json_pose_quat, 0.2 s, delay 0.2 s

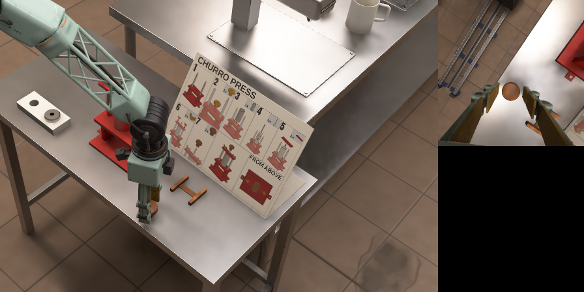R 549 -767 39, 0 0 -100, 90 43 0, 67. Camera -234 -1518 1514, 55 38 -75, 64 -77 8
{"arm": {"position": [0.549, -0.767, 0.039], "rotation": [0.002, -0.532, -0.847, -0.001], "gripper": 0.067}}

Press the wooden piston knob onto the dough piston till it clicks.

{"arm": {"position": [0.549, -0.767, 0.040], "rotation": [0.002, -0.532, -0.847, 0.000], "gripper": 0.027}}
